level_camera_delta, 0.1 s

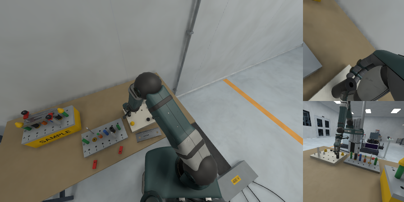R -197 813 477, 0 100 0, -63 0 77, 25, tips 15 24 125, 24 65 126, 6 64 126. Base. Head 0 54. Camera 898, 0 81 59, 100 0 0

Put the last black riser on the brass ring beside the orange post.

R500500500500500500482t501518496i499491498m500495498 B500500500
